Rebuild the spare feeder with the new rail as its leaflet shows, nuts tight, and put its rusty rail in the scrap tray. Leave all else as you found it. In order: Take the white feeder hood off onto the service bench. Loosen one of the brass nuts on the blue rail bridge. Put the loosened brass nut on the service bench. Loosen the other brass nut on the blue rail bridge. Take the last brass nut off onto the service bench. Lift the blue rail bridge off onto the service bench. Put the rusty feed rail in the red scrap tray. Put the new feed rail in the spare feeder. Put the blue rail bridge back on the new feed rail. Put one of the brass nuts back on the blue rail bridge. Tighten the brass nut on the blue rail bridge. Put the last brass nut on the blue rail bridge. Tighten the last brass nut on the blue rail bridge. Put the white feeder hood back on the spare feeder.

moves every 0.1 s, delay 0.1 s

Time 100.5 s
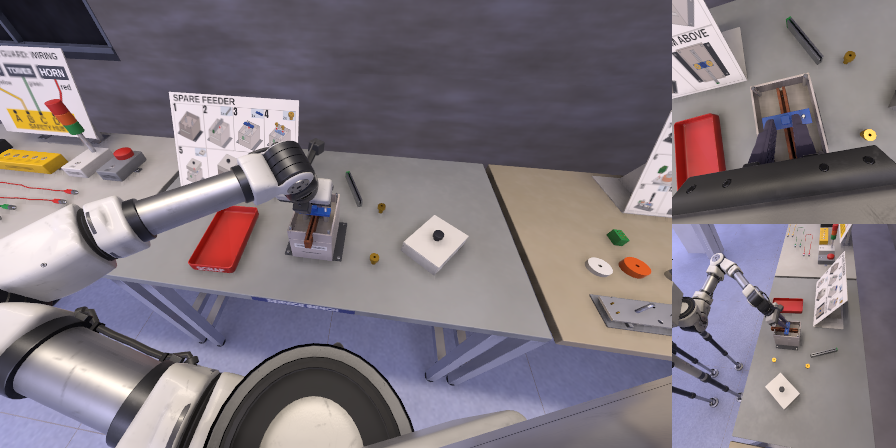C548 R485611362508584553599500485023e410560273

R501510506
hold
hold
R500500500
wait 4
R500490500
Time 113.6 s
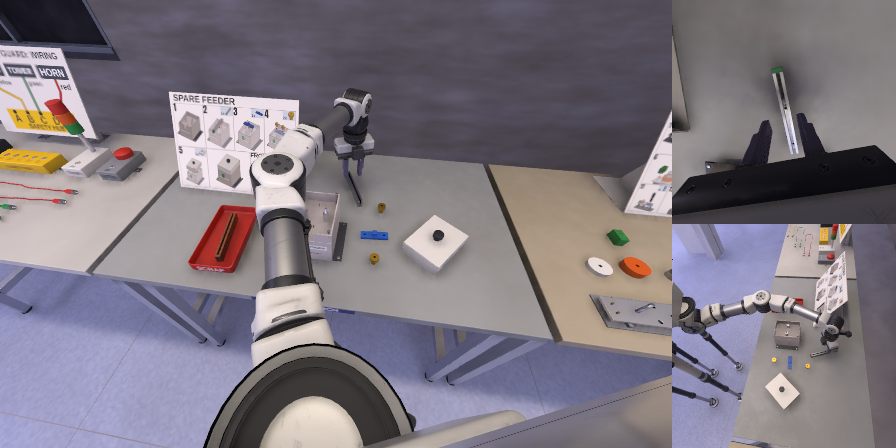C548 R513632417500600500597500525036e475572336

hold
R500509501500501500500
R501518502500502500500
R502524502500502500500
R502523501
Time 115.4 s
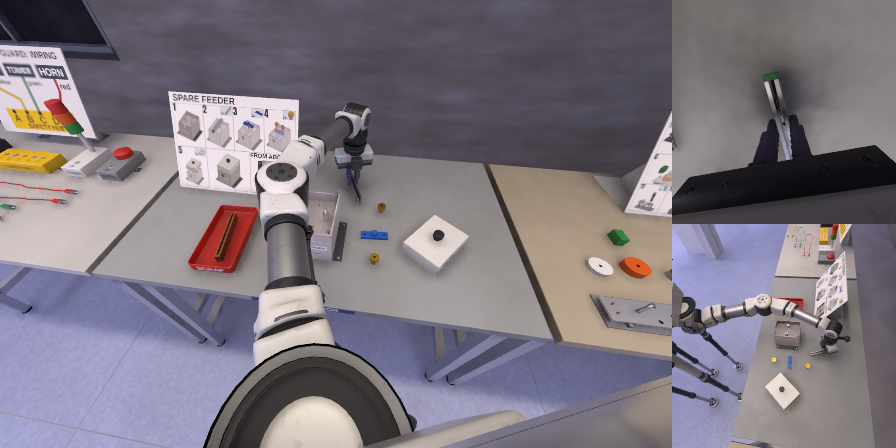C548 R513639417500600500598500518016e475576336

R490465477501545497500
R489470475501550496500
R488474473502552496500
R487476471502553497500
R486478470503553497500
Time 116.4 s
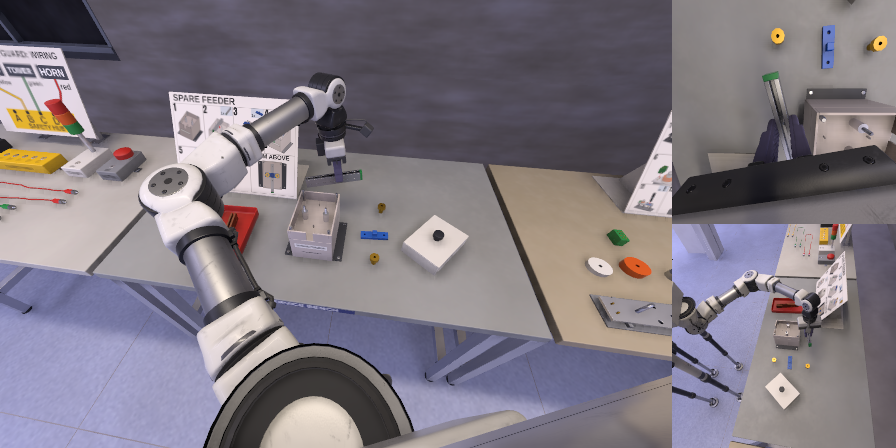C548 R501613390512599499498499400016e440567319

R485486467507552496500
R485488467508552496500
R484489467509552496500e477515476
R484491466509551496500
R484494465509550496500e478509472
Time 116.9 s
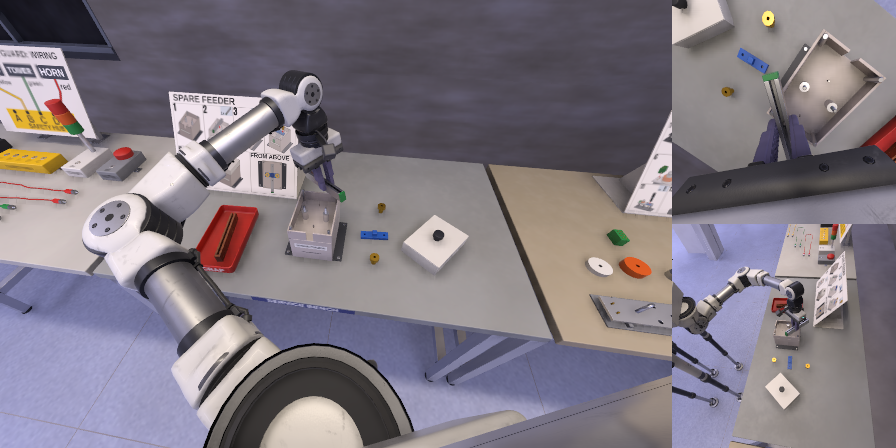C548 R493607373519598498418515445016e426572306

R484497465509546496500e478505469
R485504469507534497500e481509471
R488512476504520498500e485513476
R493517487502509499500
R498517496
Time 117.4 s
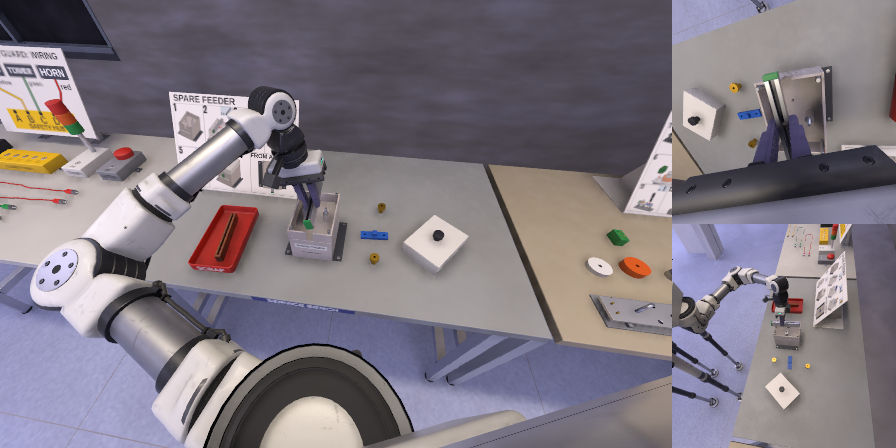C548 R485608356523597497404523513016e416578292

R501511499
R500503500
hold
hold
R499501500
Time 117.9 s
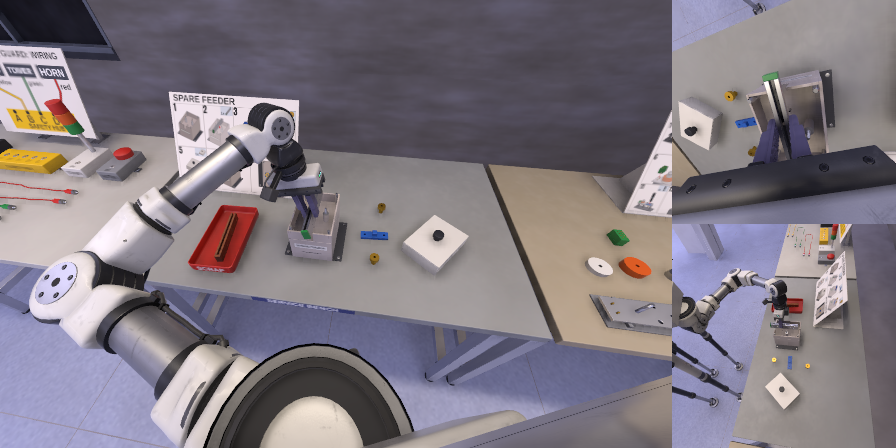C548 R484613355523597497404524515016e415581290

R499504500
R499505500500500499500
R499504500
R498502500
R498500500500500501500
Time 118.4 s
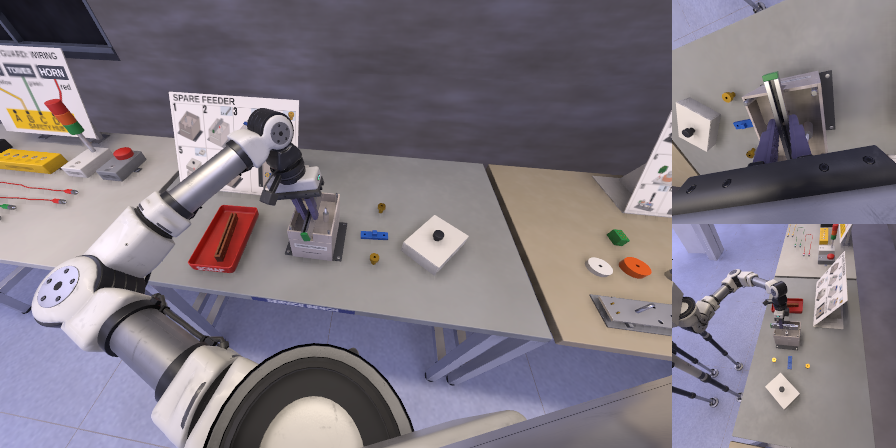C548 R484616355524597496404524515016e415582289

R498500500501500507500
R499501500502500513500
R500502500503500517500
R500502500503500516500
R500502500502500510500
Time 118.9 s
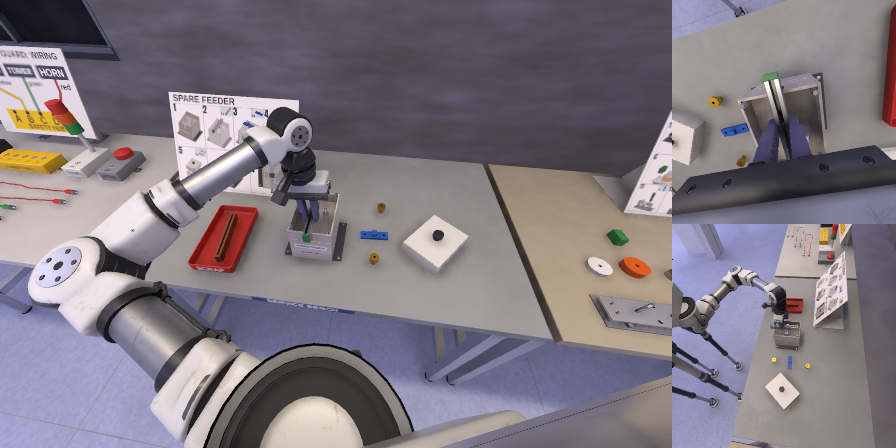C548 R484617355506600499401506515016e417577293

R500503500
R500504500
R500504500
hold
hold
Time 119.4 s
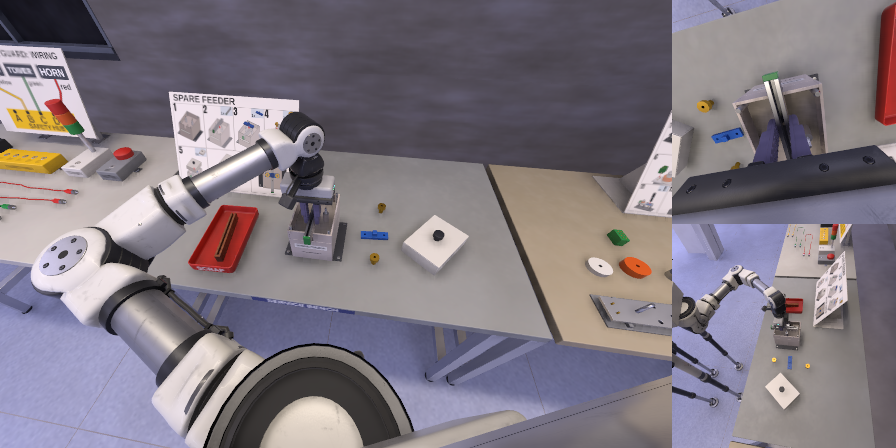C548 R484619355501600500401501515016e418574295

hold
R500499500
R500500500500501501500
R500502500
R500503501
R500504500
R500504500
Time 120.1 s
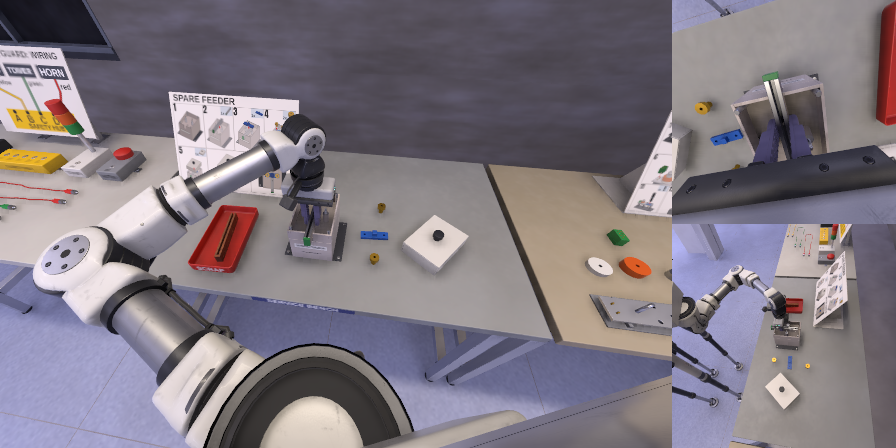C548 R484620355500600500401500515016e418575295

R500505500
R500504500
R500503500
R500502500
hold
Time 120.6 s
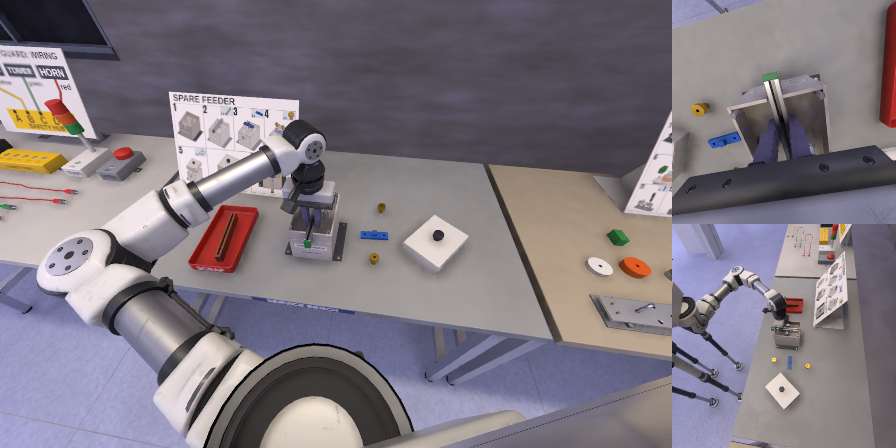C548 R484623355500600500401500515016e418576295

hold
R500499500
hold
hold
hold
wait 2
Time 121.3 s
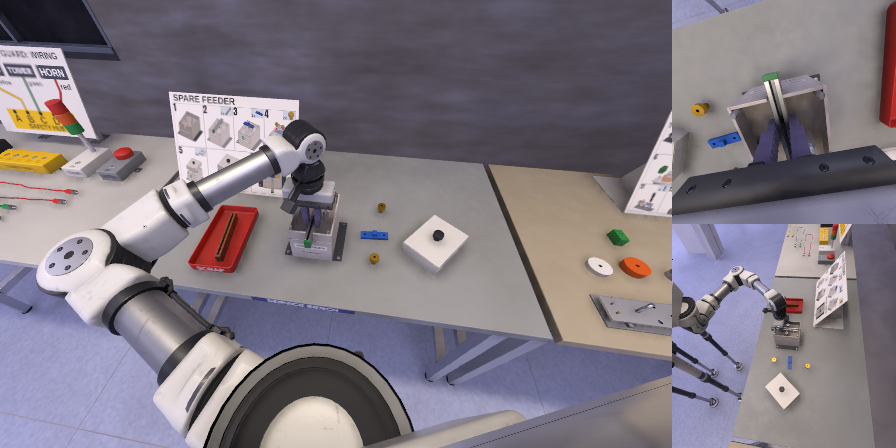C548 R484623355500600500401500515016e418576295

R500500500500500500512
hold
hold
hold
hold
hold
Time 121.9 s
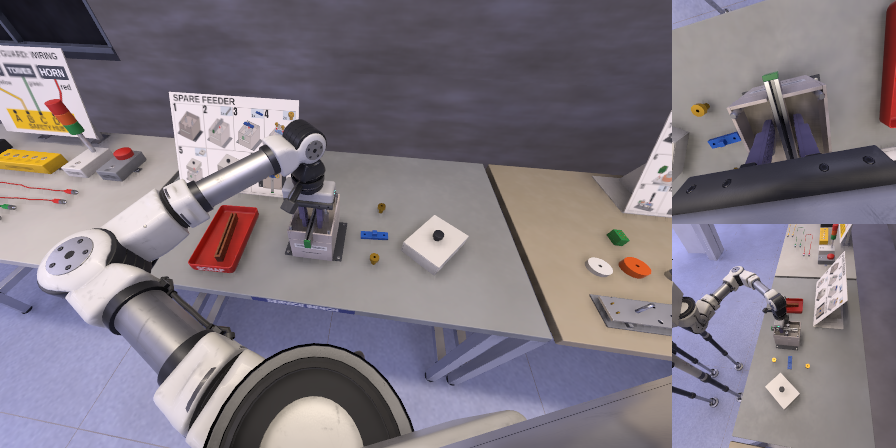C548 R484623355500600499401500515028e418576295

R500493500
R500480500
R501470500e501479500
R502468499501499500500e502466497
R508475498502492499500e503471498
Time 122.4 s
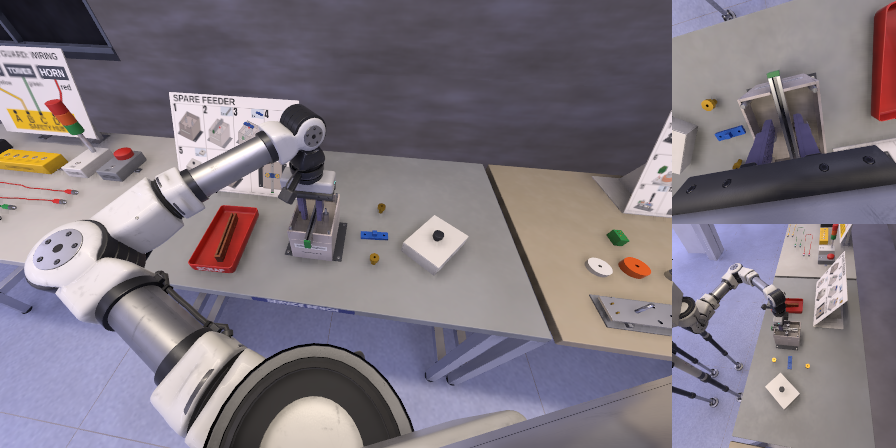C548 R485614355500600500401500515028e419571295

R516488496503481499500e504482501
R523498495505468498503e504489503
R525504496507456496500
R525507496508450494500
R524508497509448493500
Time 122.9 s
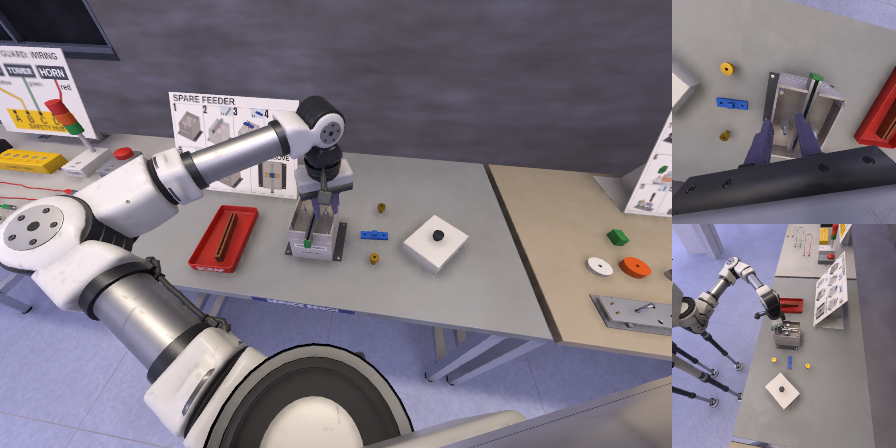C548 R494610353501600510407504463031e420561296

R524509497508447491500
R524510497508447489500
R523512497508448487500e505501508
R523512498509449485500e506504510
R523512499508449483500e506507512
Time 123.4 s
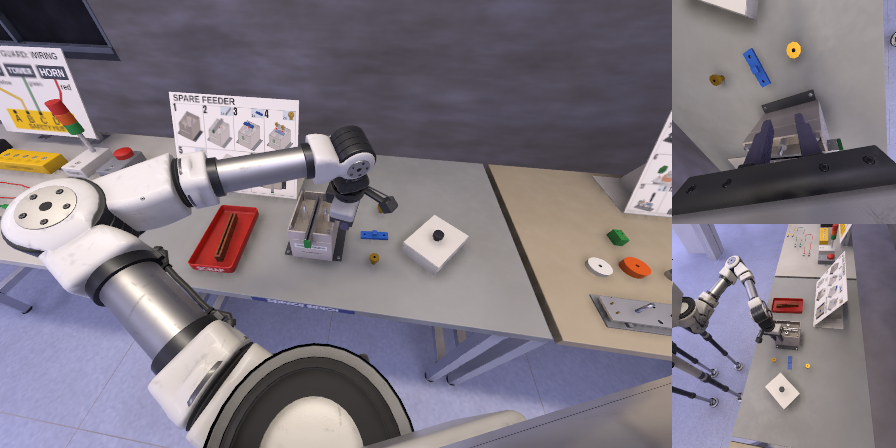C548 R507615351501596527479526406031e423557299

R523512500508450481500e508509514
R522514500508450480500e508514516
R521515501508451478500e510518517
R520515502507452477500e512526519
R519516504507452475500
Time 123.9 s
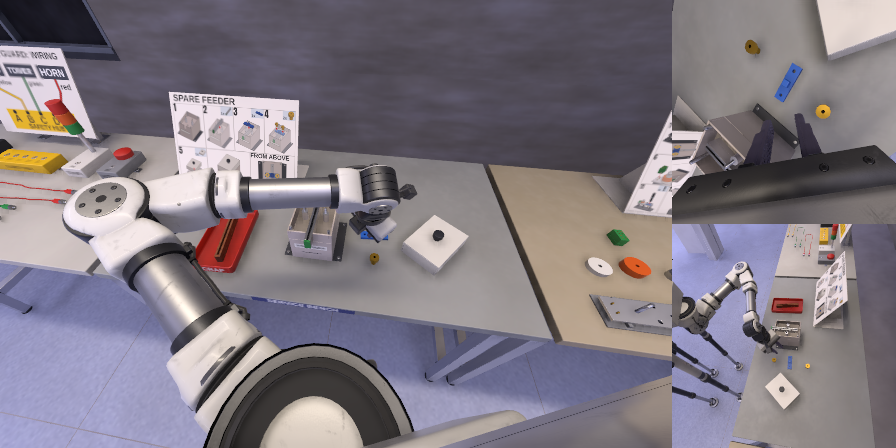C548 R519623352503590543570529434031e428563307

R518517506507457476500
R515517508506466480500
R511515509504477486500
R506513508502488492500
R502508506501495496500
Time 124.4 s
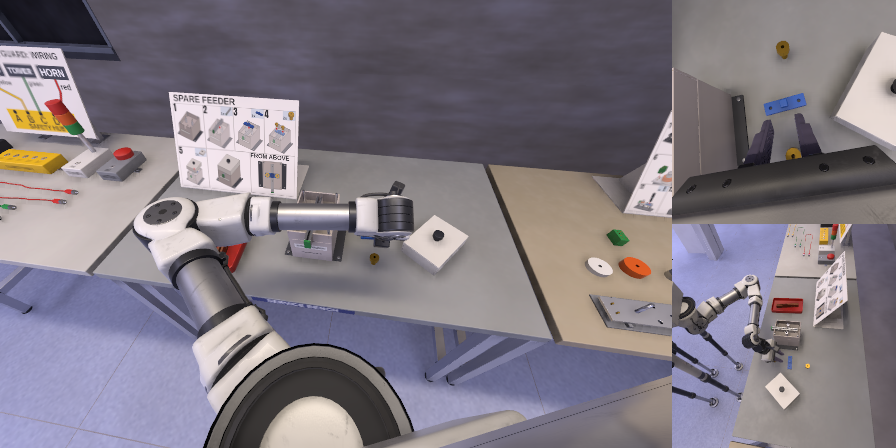C548 R527631355503584554600502491031e435579315

hold
R500501501
hold
R500500500
R501505506
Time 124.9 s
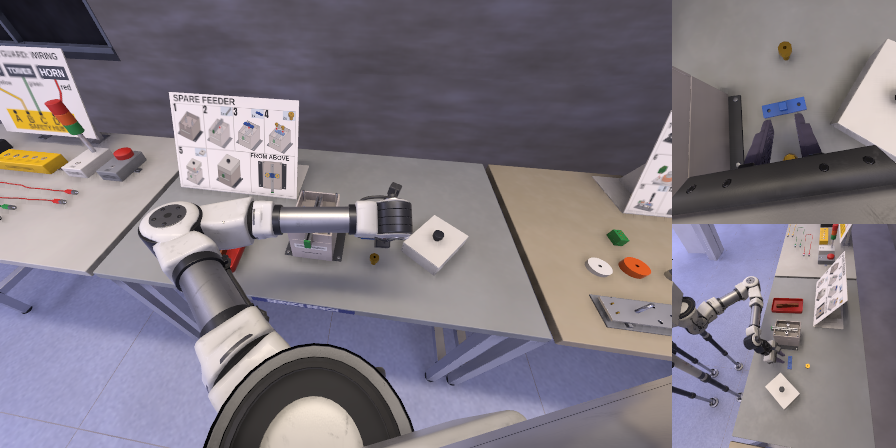C548 R527633356504584554600500493031e435582315

R501516516
R501522522
R501521521
R501515514500500500476
R501507507
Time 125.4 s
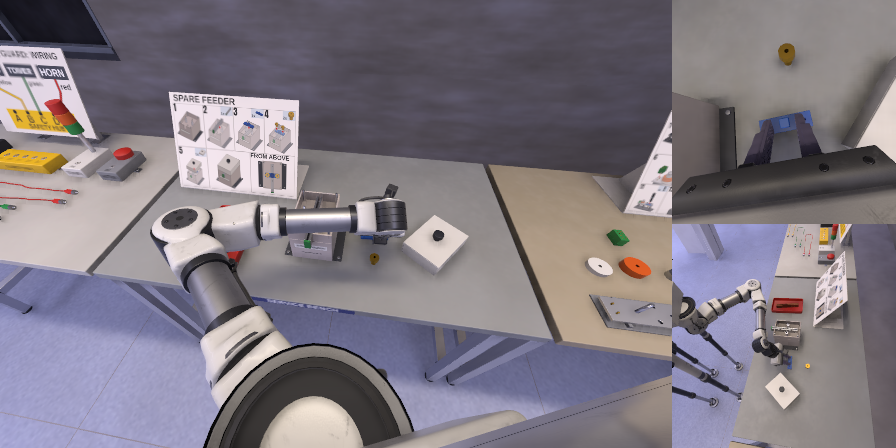C548 R528642365504584554600500493031e437586316

hold
R500500500
hold
hold
hold
